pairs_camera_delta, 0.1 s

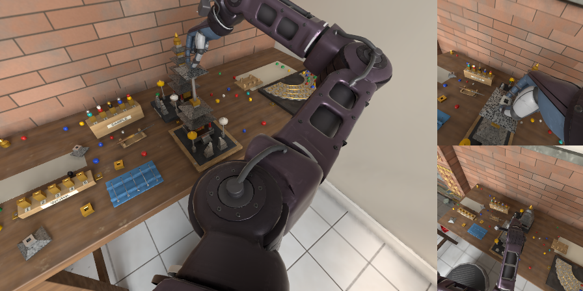R -75 -226 532, -34 77 54, -57 -63 53, 8, tips 14 24 104, 13 51 106, 6 38 52, -8 36 47, -18 35 43. Base. Head -75 49. Camera 1329, 0 -66 -75

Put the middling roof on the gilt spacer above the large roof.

position x=+0 y=+11 z=+12 grip=-8 thumb thumb_x=+1 thumb_y=+13 thumb_z=-4 index index_x=+2 index_y=-12 index_z=-4 middle middle_x=+0 middle_y=+0 middle_z=+0 ring ring_x=+0 ring_y=+0 ring_z=+0 little little_x=+0 little_y=+0 little_z=+0 | base forward=+0 left=+0 turn_left=+0.0
